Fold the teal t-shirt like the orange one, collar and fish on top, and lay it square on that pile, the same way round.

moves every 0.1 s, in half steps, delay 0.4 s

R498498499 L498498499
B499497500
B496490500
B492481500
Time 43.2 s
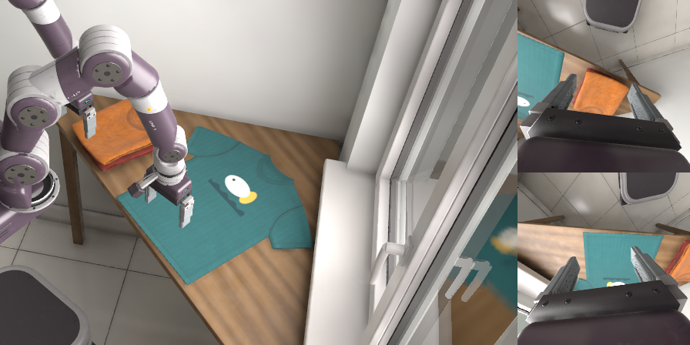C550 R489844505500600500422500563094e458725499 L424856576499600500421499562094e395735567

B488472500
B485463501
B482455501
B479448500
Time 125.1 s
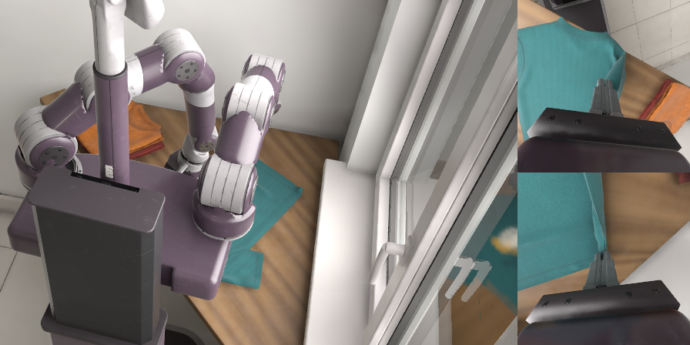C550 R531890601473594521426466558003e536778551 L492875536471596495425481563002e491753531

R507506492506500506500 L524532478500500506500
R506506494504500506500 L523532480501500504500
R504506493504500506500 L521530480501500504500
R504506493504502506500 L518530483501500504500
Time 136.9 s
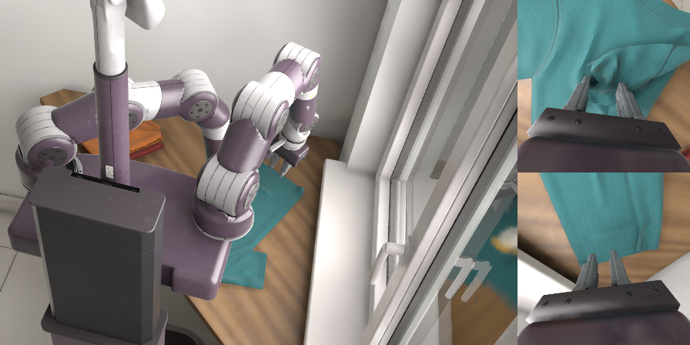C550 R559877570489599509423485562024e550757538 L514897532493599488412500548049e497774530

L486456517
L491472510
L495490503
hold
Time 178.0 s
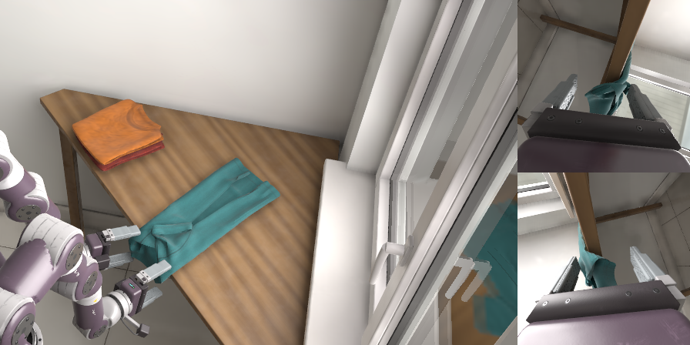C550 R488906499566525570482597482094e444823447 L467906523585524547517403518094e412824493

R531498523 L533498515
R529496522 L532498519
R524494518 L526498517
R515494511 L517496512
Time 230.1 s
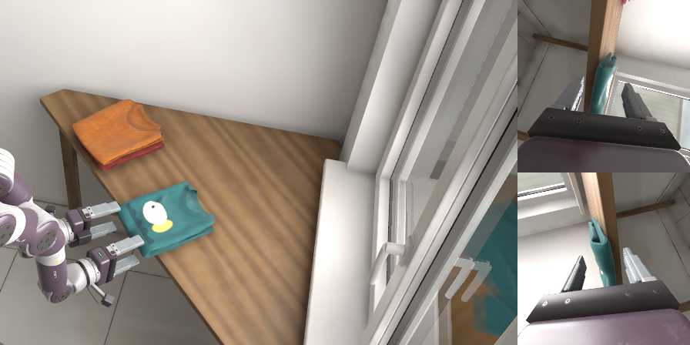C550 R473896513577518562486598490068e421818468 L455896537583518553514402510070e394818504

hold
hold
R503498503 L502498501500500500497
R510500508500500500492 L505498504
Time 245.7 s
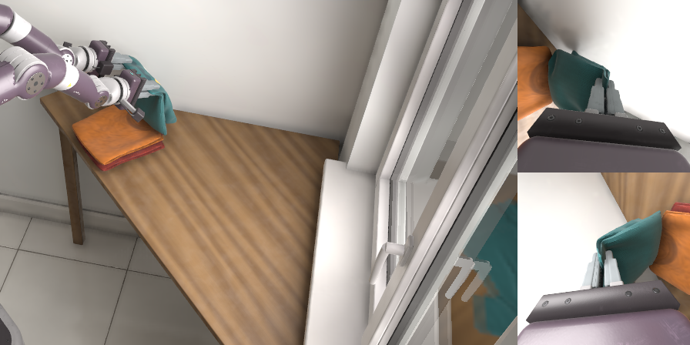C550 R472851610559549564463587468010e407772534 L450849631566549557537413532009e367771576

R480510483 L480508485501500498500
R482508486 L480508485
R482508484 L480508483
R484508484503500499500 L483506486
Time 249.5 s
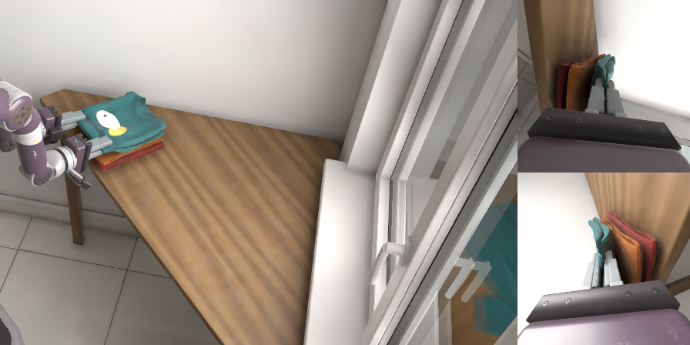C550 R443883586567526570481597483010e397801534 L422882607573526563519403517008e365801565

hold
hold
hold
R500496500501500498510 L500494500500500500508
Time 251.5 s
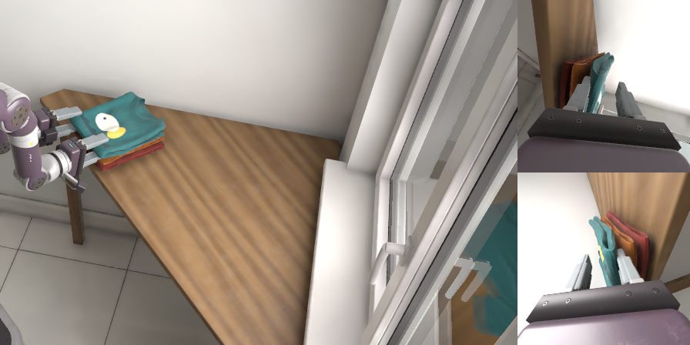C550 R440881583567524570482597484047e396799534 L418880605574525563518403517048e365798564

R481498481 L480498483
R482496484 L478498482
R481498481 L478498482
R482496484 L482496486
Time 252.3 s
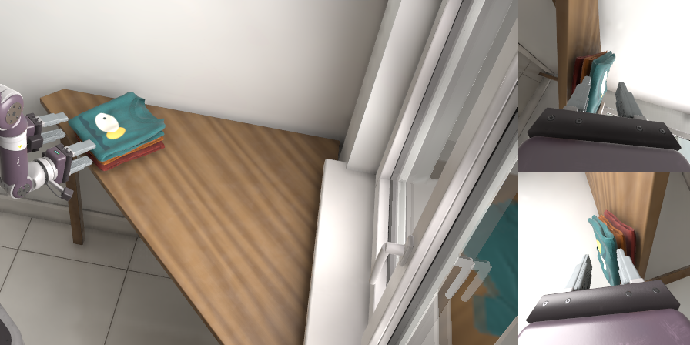C550 R433881576567524570482597484047e393798533 L410880598574525563518403517047e364797560

hold
L498498499
hold
R499498497500500500503 L498496499500500500503
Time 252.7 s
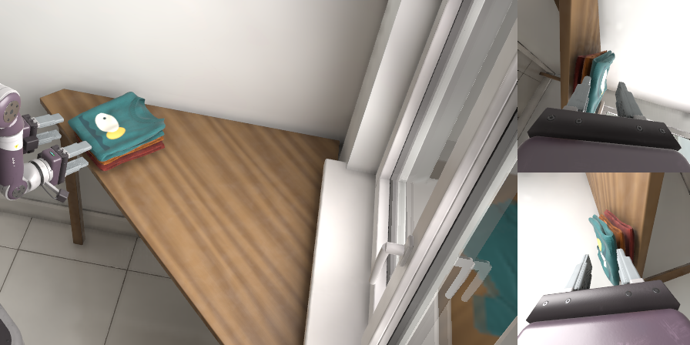C550 R431879574567524570482597484047e391797534 L408879596574525563518403517047e364796559

R497492495497500501500 L496492499499500502500
R496484492496500505504 L492484499497500503504
R497476491496500507500 L490476499496500507500
R497470491493500508505 L488470498493500508504
R497464489491500510500 L488466498492498510500
R496462486490500511506 L487462500490498511506
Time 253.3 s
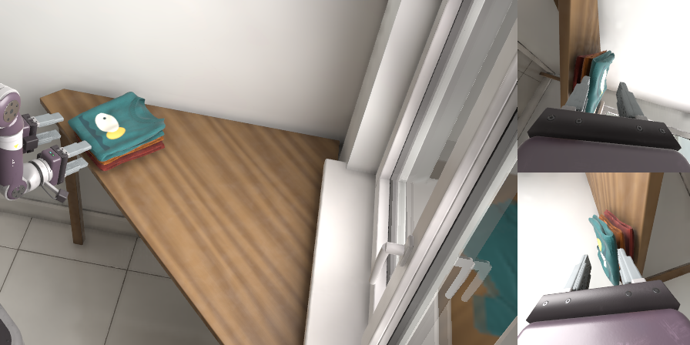C550 R431879574567525570481597483054e391794534 L408878596574526562519403517055e364793559

R497460484490500511500 L485458499490500511500
R497456484490500511505 L484456499490500511505
R495456484489500513500 L482456498489500513500
R495456484489500513505 L482458498489500513505
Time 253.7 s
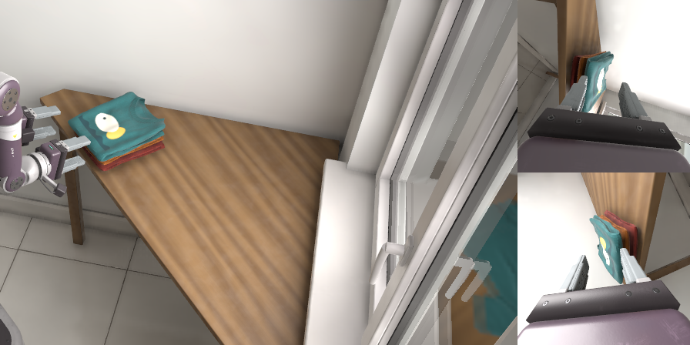C550 R430872572564534569474594477065e393782533 L406872596571534561526406523065e363781560

R497458484490500511500 L484458499489500513500
R496460486490500511503 L485460499490500511504
R496464486490500511500 L485464499492500510500
R495468488492500510500 L486468498492500510500
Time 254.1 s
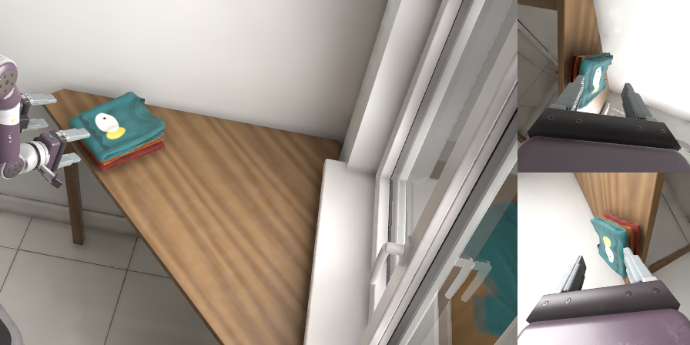C550 R429863568560545566466589470075e393766529 L402863596568545558534411530075e360766561

R497472491494500506500 L490472499493500508500
R498480493496500505500 L492478499496500505500
R499488496
R499494497499500502503
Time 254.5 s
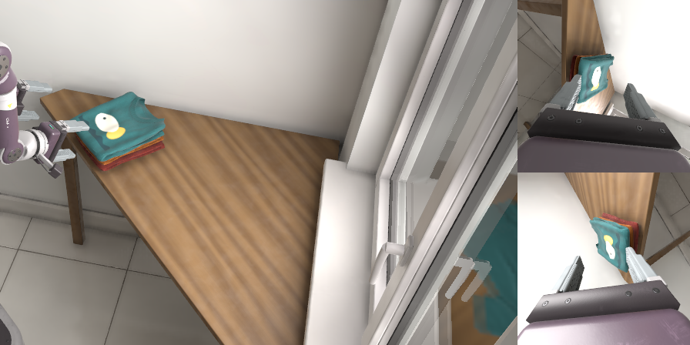C550 R428855565556555562459583464077e393754525 L399855595564555554542416536079e355753561

hold
hold
hold
hold
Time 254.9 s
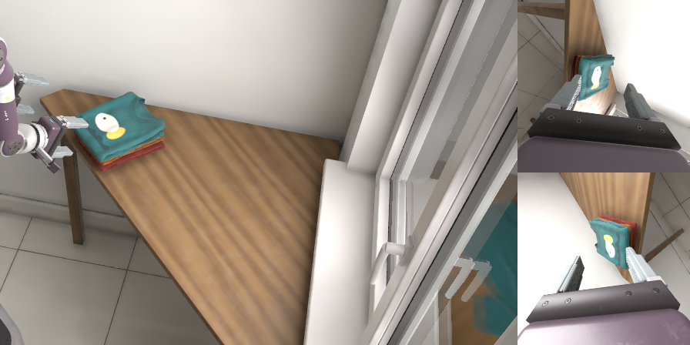C550 R428852564554558561456581462077e392750523 L397852595562558553544419538079e353749561

hold
hold
hold
hold
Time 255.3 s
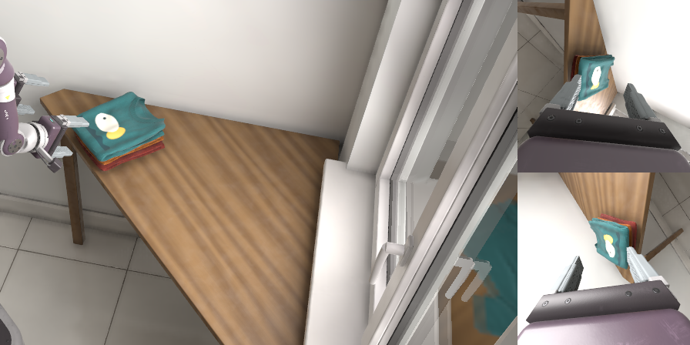C550 R428852564554558561455581462080e392750523 L398852595562558553544419538079e353749561

hold
hold
hold
hold
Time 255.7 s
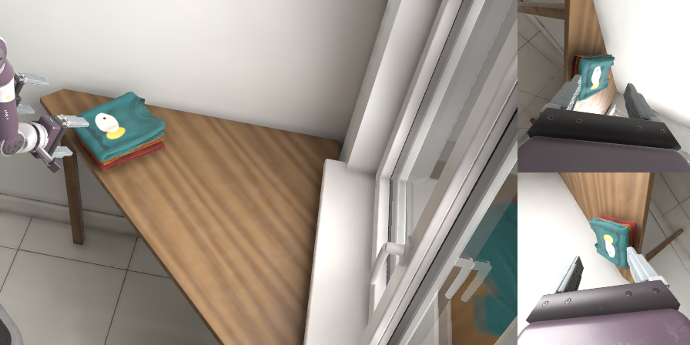C550 R428852564554558561455581462080e392750523 L398852595562558553544419538079e353749561

done
